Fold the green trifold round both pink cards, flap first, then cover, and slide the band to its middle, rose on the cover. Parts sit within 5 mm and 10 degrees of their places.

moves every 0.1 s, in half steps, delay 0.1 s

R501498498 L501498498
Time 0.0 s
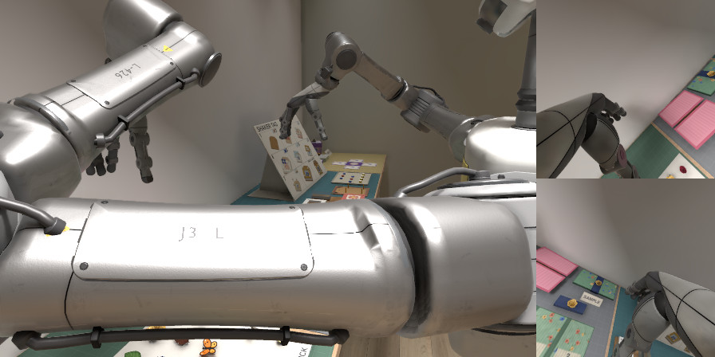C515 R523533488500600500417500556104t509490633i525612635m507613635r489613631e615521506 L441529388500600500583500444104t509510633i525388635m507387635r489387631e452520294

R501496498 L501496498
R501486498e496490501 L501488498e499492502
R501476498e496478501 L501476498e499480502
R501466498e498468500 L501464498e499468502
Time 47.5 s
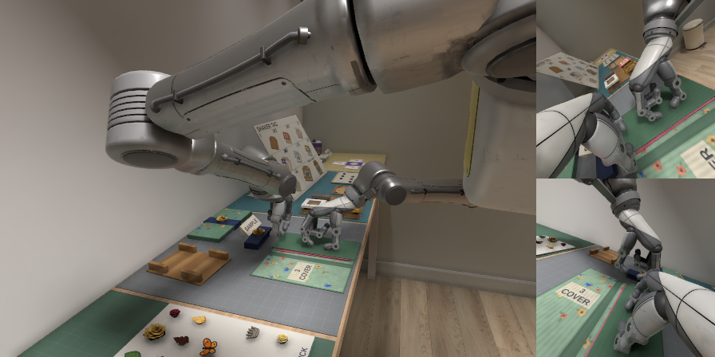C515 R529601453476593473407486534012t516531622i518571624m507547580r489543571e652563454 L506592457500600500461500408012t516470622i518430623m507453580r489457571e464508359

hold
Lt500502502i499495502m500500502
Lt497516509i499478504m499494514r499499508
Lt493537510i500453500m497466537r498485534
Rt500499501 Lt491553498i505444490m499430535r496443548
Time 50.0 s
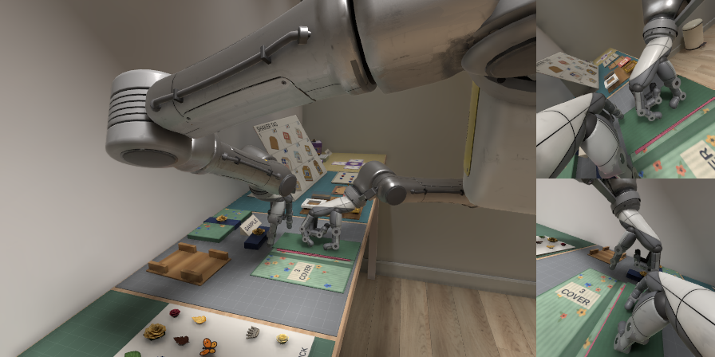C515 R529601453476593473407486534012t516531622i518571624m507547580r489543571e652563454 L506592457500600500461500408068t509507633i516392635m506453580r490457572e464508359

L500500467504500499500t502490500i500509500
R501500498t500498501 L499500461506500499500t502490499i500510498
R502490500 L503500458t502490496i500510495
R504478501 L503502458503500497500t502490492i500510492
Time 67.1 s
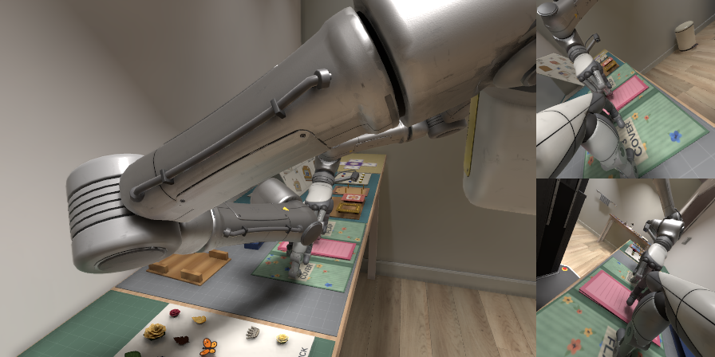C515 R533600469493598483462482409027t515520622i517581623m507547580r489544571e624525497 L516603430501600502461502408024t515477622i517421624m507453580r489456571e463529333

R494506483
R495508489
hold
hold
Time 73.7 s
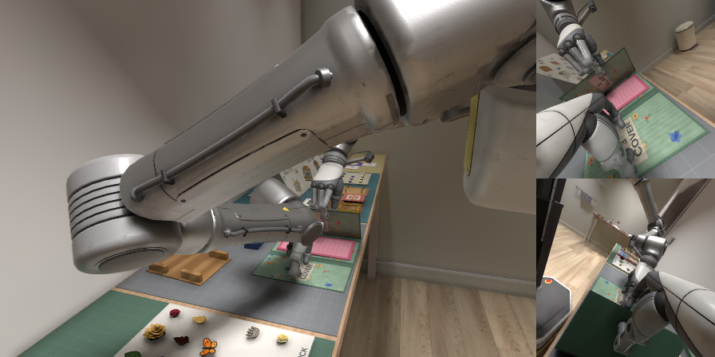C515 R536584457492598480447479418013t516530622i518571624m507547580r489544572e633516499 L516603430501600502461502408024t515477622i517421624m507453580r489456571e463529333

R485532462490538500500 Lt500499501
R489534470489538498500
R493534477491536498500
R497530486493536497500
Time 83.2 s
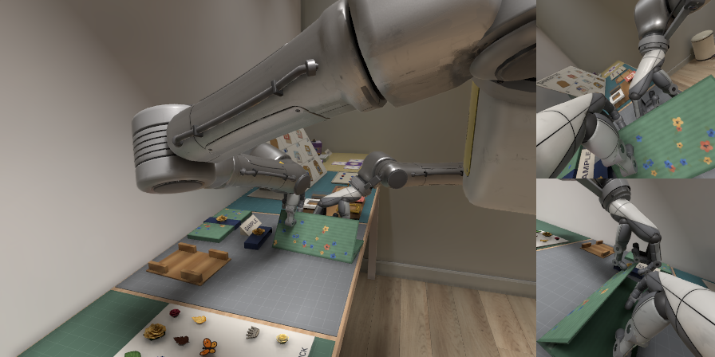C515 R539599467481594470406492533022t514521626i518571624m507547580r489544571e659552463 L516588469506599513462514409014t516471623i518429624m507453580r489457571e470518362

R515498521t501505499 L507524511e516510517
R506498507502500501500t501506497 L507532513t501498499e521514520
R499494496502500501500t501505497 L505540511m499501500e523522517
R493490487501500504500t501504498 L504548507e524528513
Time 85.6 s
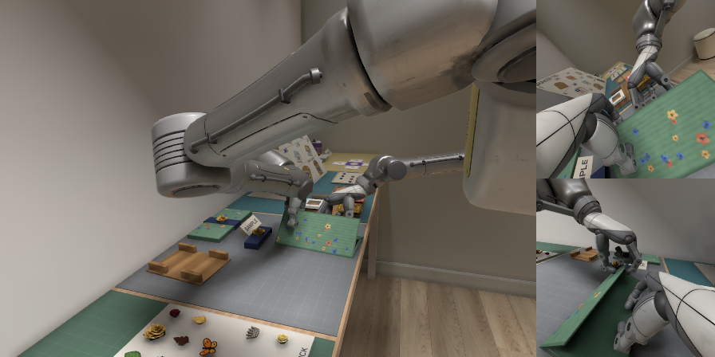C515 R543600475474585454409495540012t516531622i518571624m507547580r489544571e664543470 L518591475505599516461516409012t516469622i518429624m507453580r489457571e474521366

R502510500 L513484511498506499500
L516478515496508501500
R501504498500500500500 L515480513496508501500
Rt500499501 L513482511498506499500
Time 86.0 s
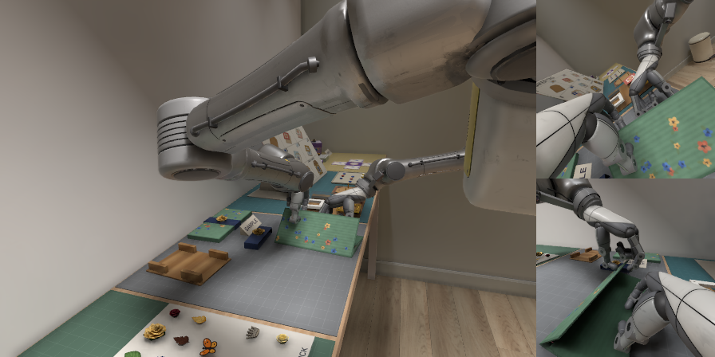C515 R543601475474583451409495540011t517532622i518571624m507547580r489544571e663542471 L520588477506599513458514411012t516469622i518429624m507453580r489457571e475515371

L508488506
R501504498500500500500t500498501
Ri500499499
hold
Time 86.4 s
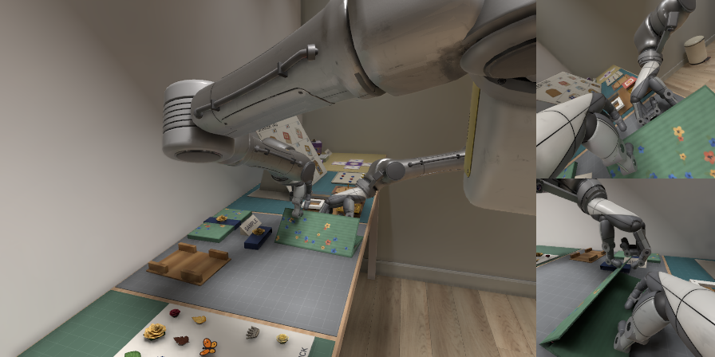C515 R543601476473583451409495541011t517531622i518571624m507547580r489544571e663542471 L522586479507599512455514412012t516469622i518429624m507453580r489457571e476510374

hold
hold
Rt499497502i500500501
hold
L498492492500502500500
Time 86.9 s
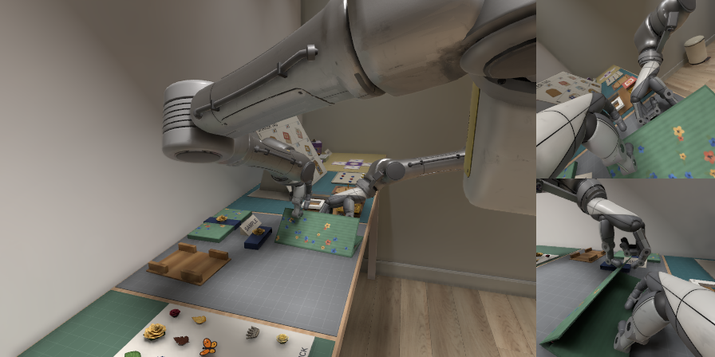C515 R543601476473583451409495541011t517532621i518571623m507547580r489544571e663542471 L522586479507599512455514412012t516469622i518429624m507453580r489457571e476511374

L492486485e491478498
L489482478500502500500
L486482475
Rt499496502 L488484474500502500500
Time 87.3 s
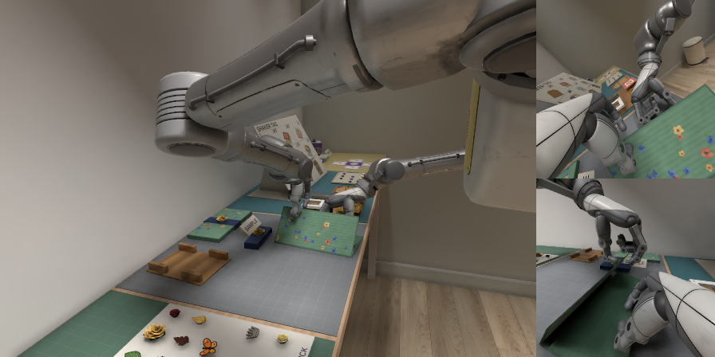C515 R543601476473583451409495541011t517532622i518571624m507547580r489544571e663541471 L520584477507599512454514412012t516469622i518429624m507453580r489457571e473507372

L488486476
L494492483
hold
hold
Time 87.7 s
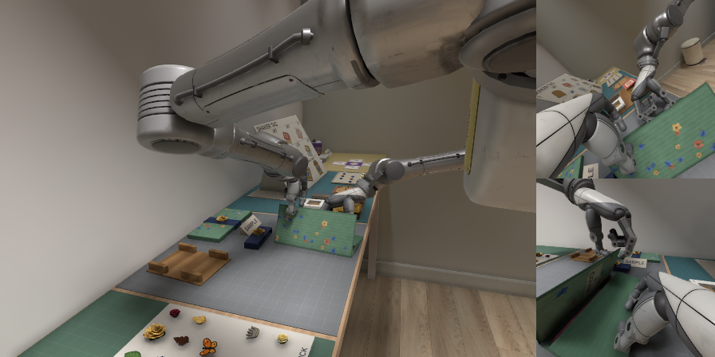C515 R543601476473583451409495541011t517531622i518571624m507547580r489544571e663541471 L518581472507599512454514412012t516469622i518429624m507453580r489457571e470506368

Rt499495503 L496502493497500503500t500501500i500499500
L492506485493500506500t499504500i499496499
L490508482489500507500t499508500i499493499
L489508480487498507500t499509500i499491500
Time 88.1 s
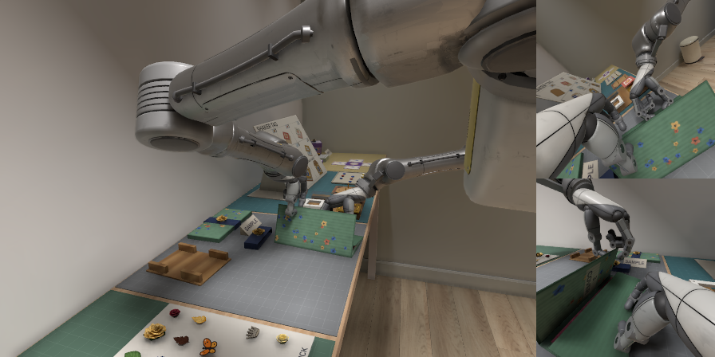C515 R543601476473583451409495541011t517531622i518571624m507547580r489544571e663541471 L517582471505599509453510412014t516471622i518427624m507453580r489457571e469505368

L489506478487498507500i499494500
L488504476487500507500
Rt499494502 L486494466485500508500
L484484459483500508500
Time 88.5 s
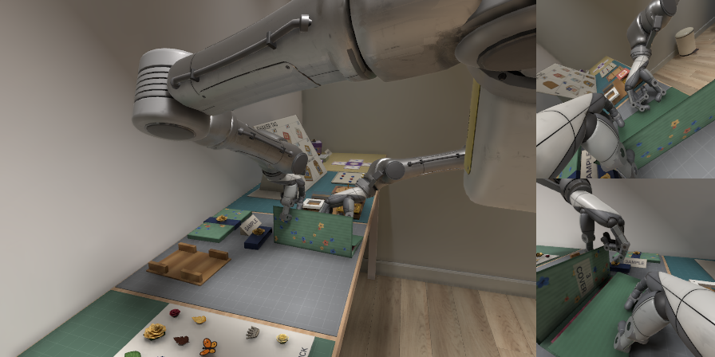C515 R543601476473583451409495541011t517531622i518571624m507547580r489544571e663541471 L514584466500600500454500411027t515479622i517419623m507453581r489457571e469500370

L480482451485500508500
L479486447487500507500e485462487
L479494445489500505500e484470483
L481500447491500504500e482482475
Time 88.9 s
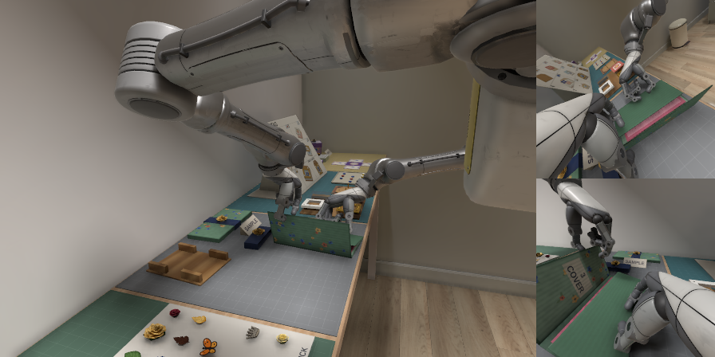C515 R543601476474583451409495541011t516531622i518571624m507547580r489544571e663541471 L510581456495599490454488412028t515480622i516419623m507453581r489457571e466492367

L481510445493500504500e481492472
Rt499494502 L483518446495500503500
L486526450494502501500
L489532451494502501500
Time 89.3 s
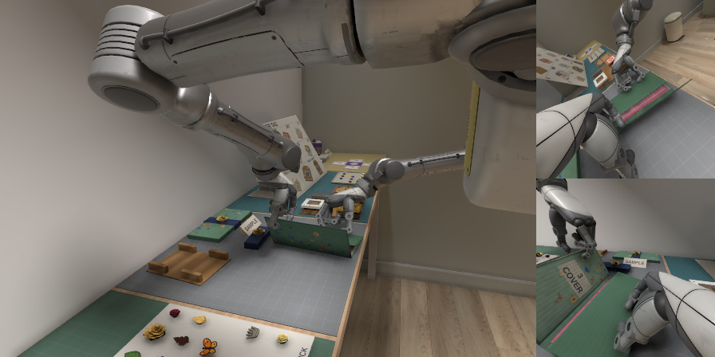C515 R543601476473583451409495541011t516531622i518571624m507547580r489544571e663542471 L506583445492599485455483412028t515480622i516419623m507453581r489457571e461490361

L496536456497500503500
Rt499494502 L503540460
L515542468498500500500
L526542478
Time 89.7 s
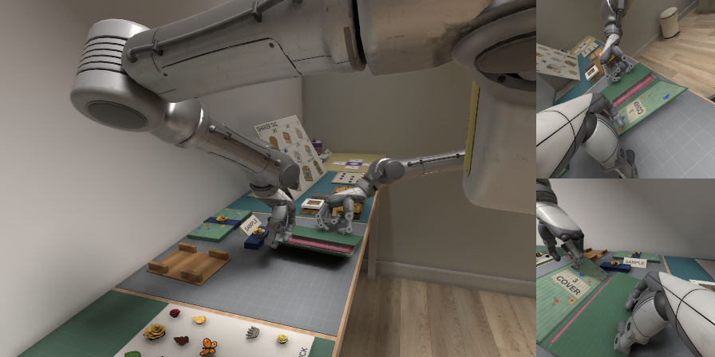C515 R543601476473583451409495541011t516531622i518571624m507547580r489544571e663542471 L504591436491598482455480413028t515480622i516419623m507453581r489457571e459496355

L533532492
L538522503502500500500
L540512513
L539506518504500499500
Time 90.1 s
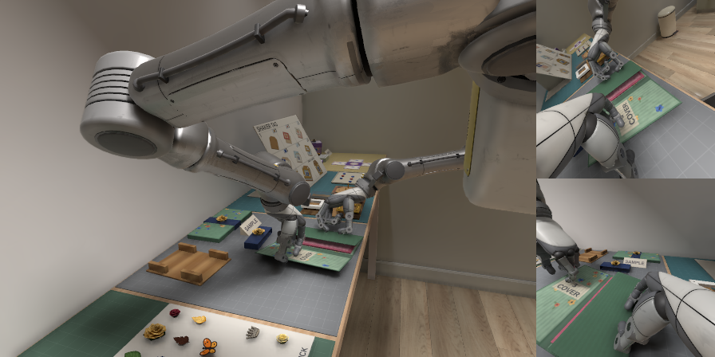C515 R543601476473583451409495541012t516531622i518571624m507547580r489544571e663542471 L511598434491598482455480413028t515480622i516419623m507453581r489457571e461504355

L538502520505500497500
L538500520509500496500
Rt499493502 L532500521517500492500
L529500520522500489500
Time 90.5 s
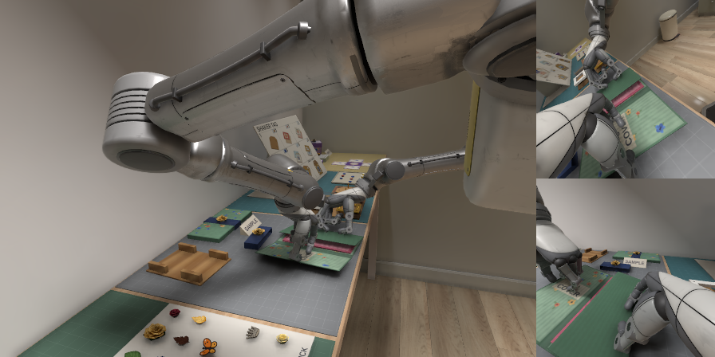C515 R543601476473583451409495541012t516531622i518571624m507547580r489544571e663542471 L519599439493599485454484413028t515480622i516419623m507453581r489457571e464510358

L527500520525500486500
L528500522527500485500
Rt499494503 L523498521527500485500
L519496520529500485500
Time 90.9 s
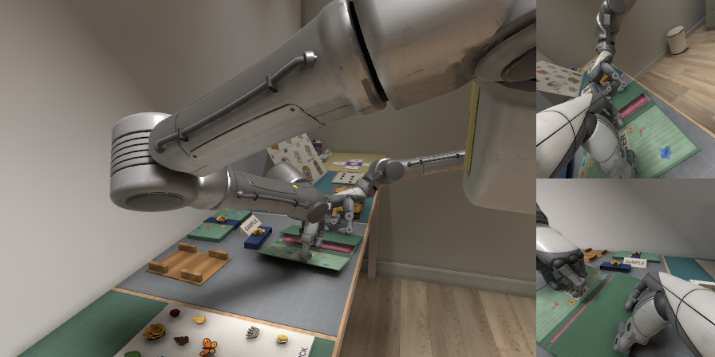C515 R542601476473583451409495541012t516530622i518571624m507547580r489544571e663542471 L525599445502600503454503411028t515480622i516419623m507453581r489457571e466522352

L515494519531500484500
L513496520529500485500
L513498520524500488500
L513502522517498492500
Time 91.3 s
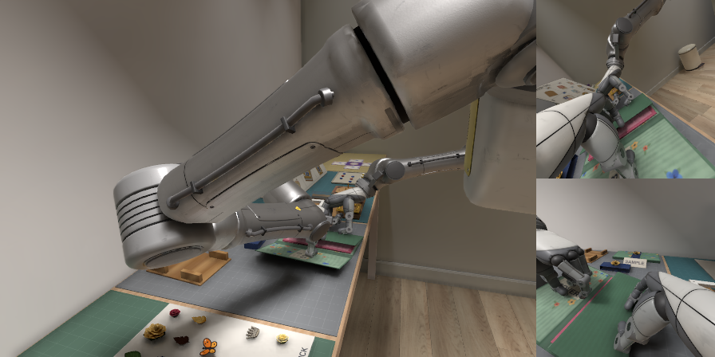C515 R543601476473583451409495541012t516531622i518571624m507547580r489544571e663542471 L529598450512597523455526415028t515480622i516419623m507453581r489457571e470536343

L516504525511498493500
L516504525507500496500
Rt499493502 L515504519505500497500
L513504513
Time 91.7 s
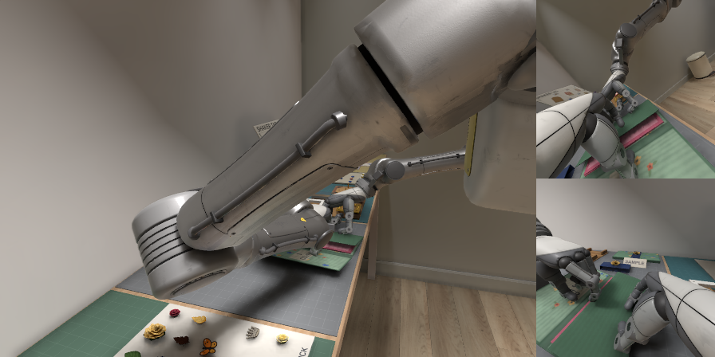C515 R543601476473583451409495541012t516531622i518571624m507547580r489544571e663542471 L532599456517593531457535417028t515480622i516419623m507453581r489457571e475542343

L508506508502500500500
L508504506
hold
L502500500
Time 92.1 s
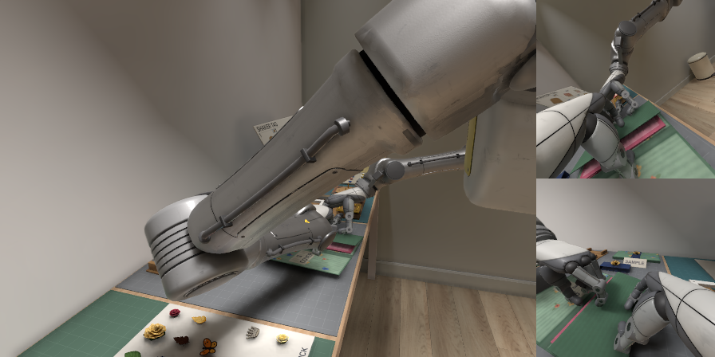C515 R543601476473583451409495541012t516531622i518571624m507547580r489544571e663542471 L535600459517593533457537418028t515480622i516419623m507453581r489457571e478544345

hold
hold
L505500497
L509498496
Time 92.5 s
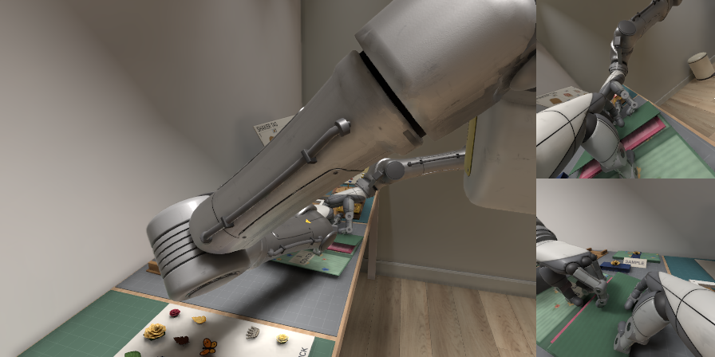C515 R543601476473583451409495541012t516531622i518571624m507547580r489544571e663542471 L535600459517593533457537418028t515480622i516419623m507453581r489457571e478545345

L513498495
L516498496
R503504495 L514498497
R503502495 L508498500
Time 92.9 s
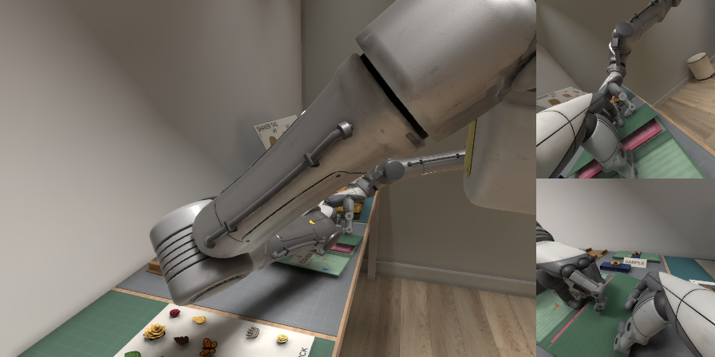C515 R543601476473583451409495541012t516530622i518571624m507547580r489544571e663542471 L537600458517593533457537418028t515480622i516419623m507453581r489457571e479546345

L505498503
R501500496 L501498506
Rt499495502 L499498504
L499498504
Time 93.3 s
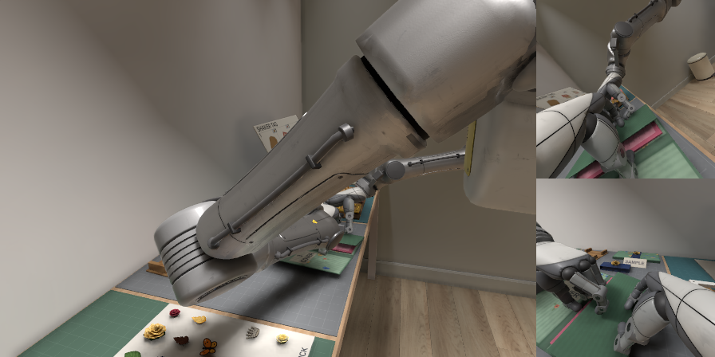C515 R543601476474583451409495541013t516529623i518571624m507547580r489544571e663542471 L538600459517593533457537418028t515480622i516419623m507453581r489457571e480546345

L499500504
Rt499497502 L499500504
L499500504
Rt500498501 L499500504
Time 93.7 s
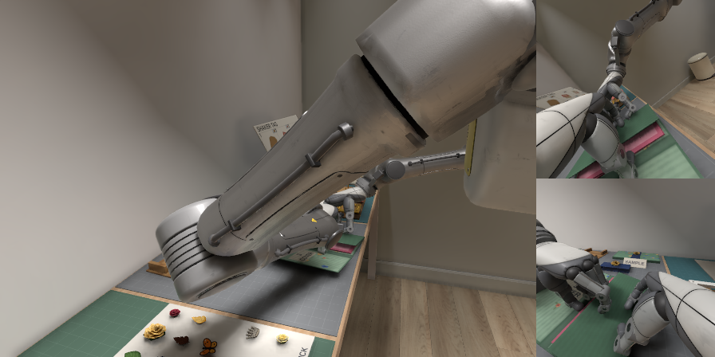C515 R543601476474583451409495540014t516528623i518571624m507547580r489544571e663541471 L538600460517593533457537418030t514481622i516419623m507453581r489457571e480546346

Rt500499501 Lt500497500
hold
Rt500499501 Lt501496500
Rt500500501
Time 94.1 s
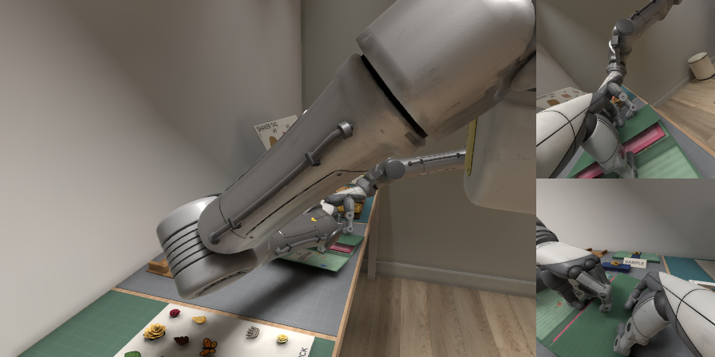C515 R543601476474583451409495540014t516529623i518571624m507547580r489544571e663541472 L538600461517593532457537417030t514482622i516419623m507453581r489457571e480546347

Lt501495500
hold
Rt500501500
L500500498t501495500
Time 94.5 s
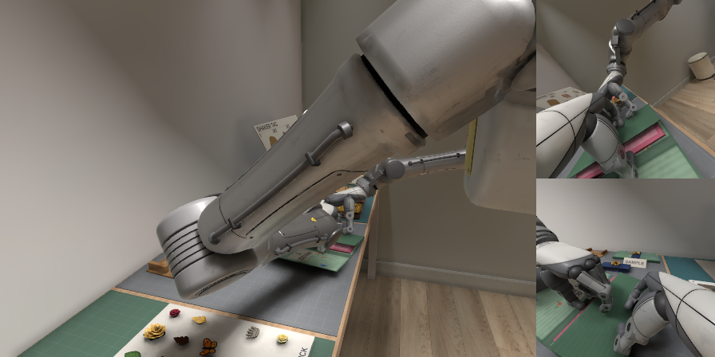C515 R543601476474583451409495540013t516529623i518571624m507547580r489544571e663541472 L538600461517593532457537417029t514481622i516419623m507453581r489457571e480546347

R499500494t500501500 L499500496
Lt501495500
R499498496t500501500
L501498498
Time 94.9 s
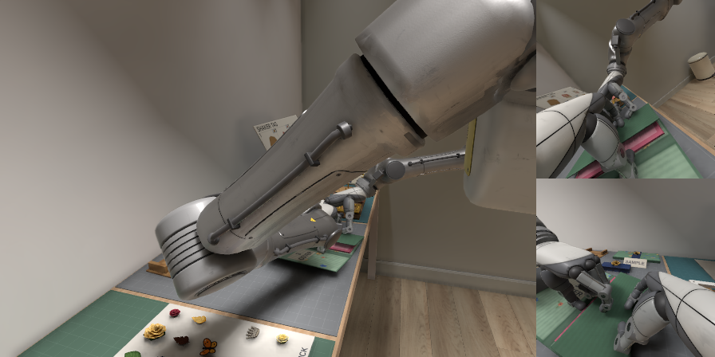C515 R543601476474583451409495540012t516530622i518571624m507547580r489544571e663541471 L537600461517593532457537418027t515479622i516419623m507453581r489457571e480546347

R501498496
Lt500499500
hold
Lt500501500
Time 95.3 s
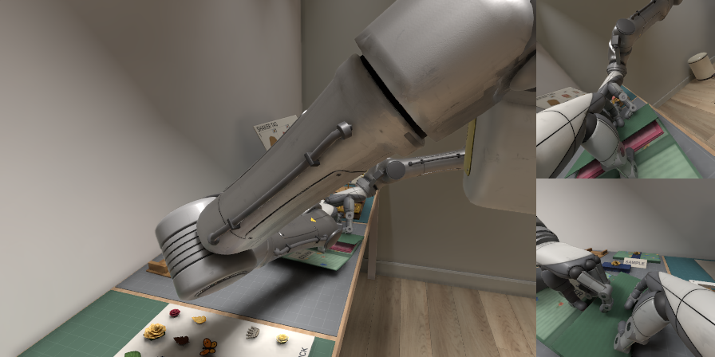C515 R543601475474583451409495540011t516531622i518571624m507547580r489544571e663541471 L538600461517593533457537418025t515477622i516419623m507453581r489457571e480546347

hold
Lt500502500
R499498496
Lt500502500
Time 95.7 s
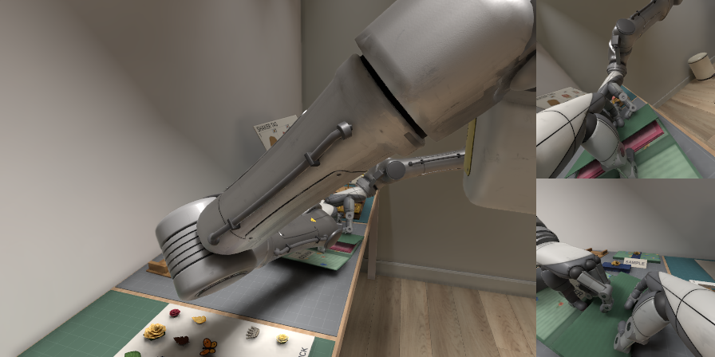C515 R543601475474583451409495540011t516531622i518571624m507547580r489544571e663542471 L538600461517593533457537418026t515478622i516419623m507453581r489457571e480546347

Lt500502500
hold
Lt500502499
hold
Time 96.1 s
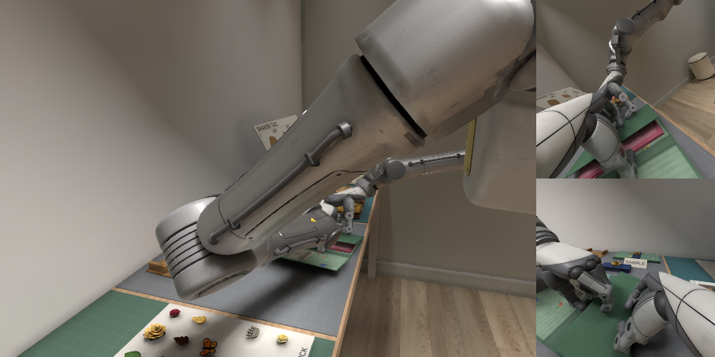C515 R543600475474583451409495540011t516531622i518571624m507547580r489544571e663542471 L538600461517593533457537418027t515479622i516419623m507453581r489457571e480546347

Rt500499500 L502496500t500502500
L504490501498500500500
L512486499
R501498498 L521488495499498502500
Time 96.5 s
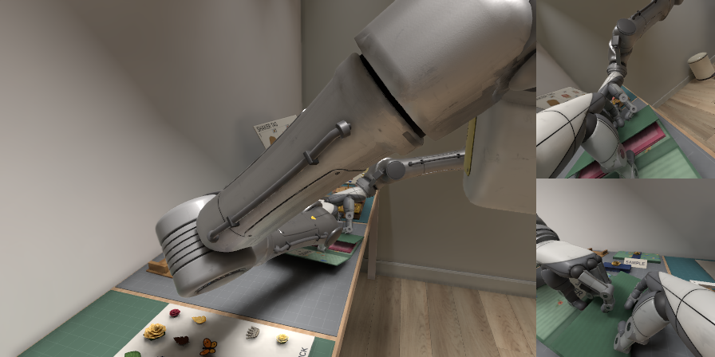C515 R543600475474583451409495540012t516531622i518571624m507547580r489544571e663542471 L538599461517593532457536417029t515481622i516419623m507453581r489457571e480545347

L532492486499492502500t500499500e521524493
Rt500499501 L544494477498488500500
L551498472498486500500
L552500469500486502500
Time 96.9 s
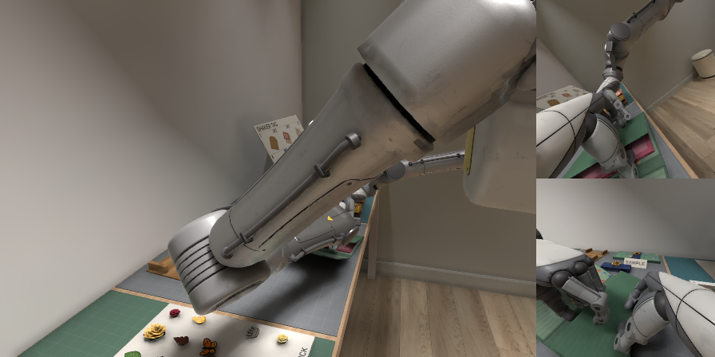C515 R543600475474583451409495540012t516531622i518571624m507547580r489544571e663541471 L546598458515594531462534414028t515480622i516419623m507453581r489457571e484550346

L542500478500490502500
R500498498 L531504491500494500500
L516508498
L506512501500498500500
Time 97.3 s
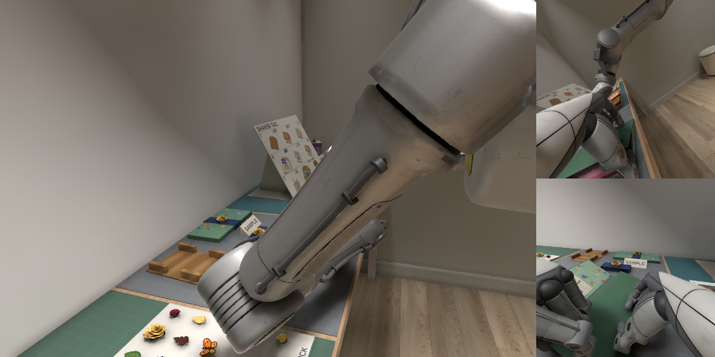C515 R543600475474583451409495540012t516530623i518571624m507547580r489544571e663541471 L554599455512594532468534412028t515480622i516419623m507453581r489457571e493559342

L502508501
hold
hold
Rt500500499
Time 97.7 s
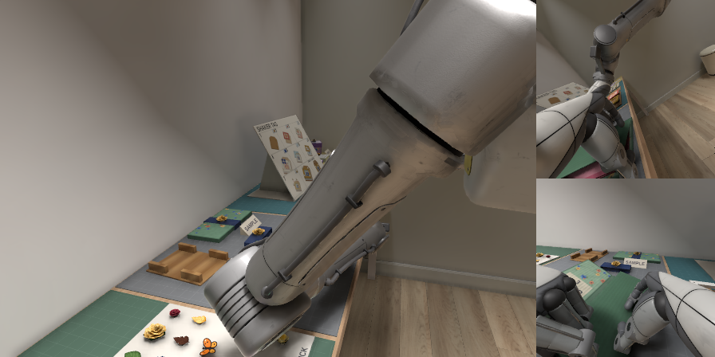C515 R543600475474583451409495540012t516530623i518571624m507547580r489544571e663541471 L554600455511594532468534412028t515480622i516419623m507453581r489457571e495561342

hold
hold
L499498496
hold
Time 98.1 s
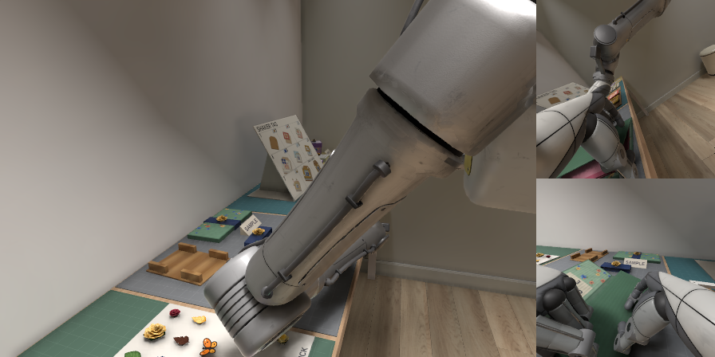C515 R543600475474583451409495540012t516530622i518571624m507547580r489544571e663542471 L554600455512594532468534412028t515480622i516419623m507453581r489457571e495561342

hold
Ri500500499
L500498498
hold
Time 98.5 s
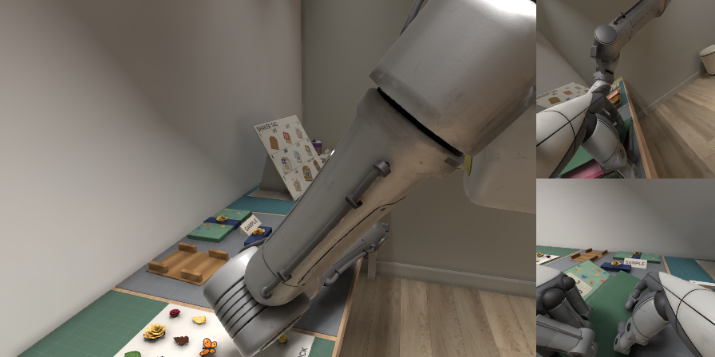C515 R543600475474583451409495540012t516530622i518570623m507547580r489544571e663542471 L554600455511594532468534412028t515480622i516419623m507453581r489457571e495561341

Rt500501501 L498498500
Ri500500501 L496498501
L496498501
L496498501
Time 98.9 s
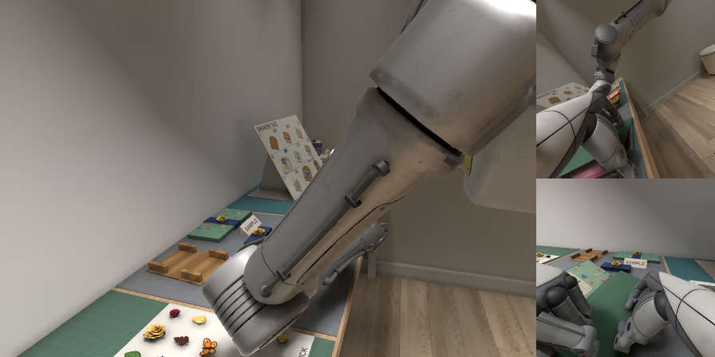C515 R543600475474583451409495540011t516531622i518571624m507547580r489544571e663541471 L553600456511594532468534412028t515480622i516419623m507453581r489457571e495560342

L496498501
Rt500499500 L496498501
hold
hold
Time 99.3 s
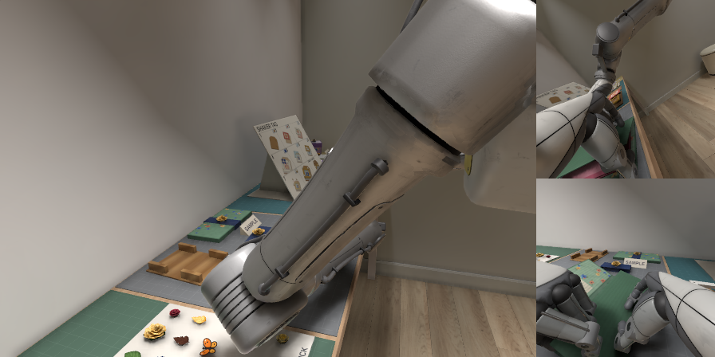C515 R543600475474583451409495540011t516531622i518571624m507547580r489544571e663541471 L552600456511594532468534412028t515480622i516419623m507453581r489457571e494560342

L500498498
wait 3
L501496494
L501490487
L498480482
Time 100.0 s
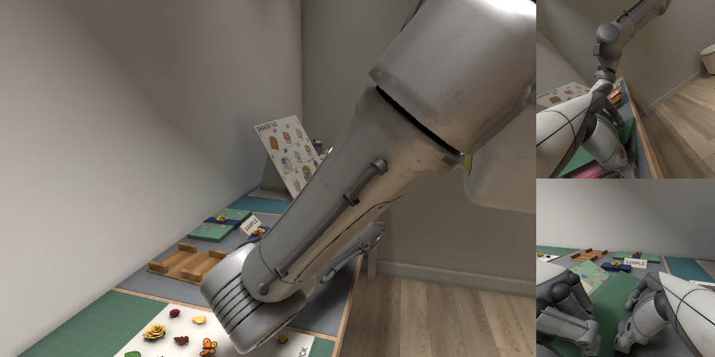C515 R543600475474583451409495540011t516531622i518571624m507547580r489544571e663542471 L552600456511594532468534412028t515480622i516419623m507453581r489457571e494560342

Rt500499500 L492470481500502500500t500499500i500502500
R501502498 L483458479498506500500t501496500i501505500
L474450477498510500500
R500502498 L457450473498512500500t500496500i500503500
